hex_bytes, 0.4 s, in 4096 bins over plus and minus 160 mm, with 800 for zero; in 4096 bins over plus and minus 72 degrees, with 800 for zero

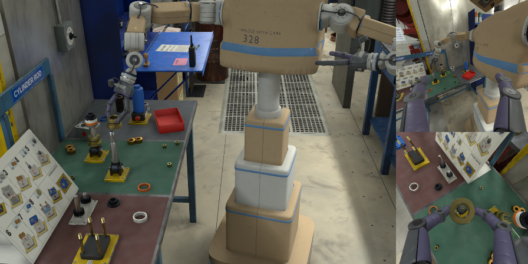R -350 754 1604, -37 85 -39, -73 -1 68, 42, tips 0 -29 145, 0 29 146. L 442 529 1573, -84 7 54, 55 6 84, 126, tips 0 75 146, 0 -74 147. Base. Camera 1013, -1 46 89, 100 3 0

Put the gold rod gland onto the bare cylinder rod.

7A680F97F800800800C898008008008008008008028067FF800800800000800800800800800800800800800
